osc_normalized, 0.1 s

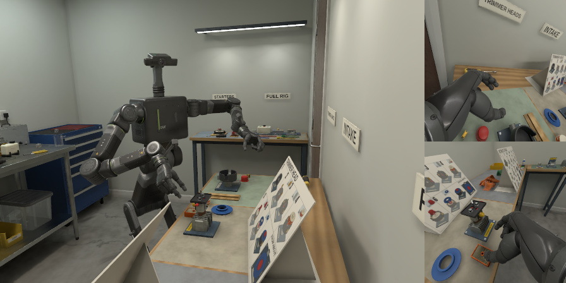R 488 -265 990, 53 36 -77, 56 -83 0, 39, tips 15 9 125, 15 82 125, 6 43 74, -10 40 66, -21 39 60. L 441 260 1063, 41 -71 -57, -87 -50 0, 55, tips 15 -12 125, 24 -82 126, 7 -82 125, -10 -41 66, -21 -39 59. Base. Camera 1368 -949 1420, -70 69 -20, 71 71 -3

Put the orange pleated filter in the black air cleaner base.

[-0.025, 0.047, -0.086, 0.026, -0.042, -0.042, 0.16, 0.000, 0.037, -0.001, 0.000, 0.000, 0.000, 0.000, -0.006, 0.005, 0.000, 0.000, 0.000, 0.000, 0.000, 0.000, 0.000, 0.000, 0.000, 0.000, 0.000, 0.000, -0.14, 0.000, 0.000, 0.000, 0.000, 0.000, 0.000, 0.000, 0.000, 0.000, 0.000, 0.000, 0.000, 0.000, 0.000, 0.000, 0.000, 0.000, 0.000]
